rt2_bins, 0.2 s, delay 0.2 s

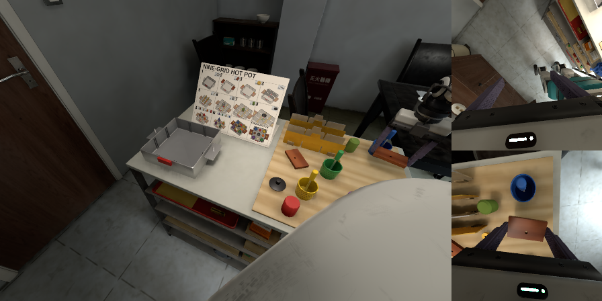R 174 -815 92, 0 0 -100, -96 -27 0, 99. L 301 321 496, 0 0 -100, 0 -100 0, 128. Base. Head -34 45. Camera 137 -46 577, 59 -40 -70, -57 -82 0

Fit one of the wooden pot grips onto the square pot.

0 134 141 151 128 128 128 84 128 128 128 128 128 128 0 128 128 128 128 128
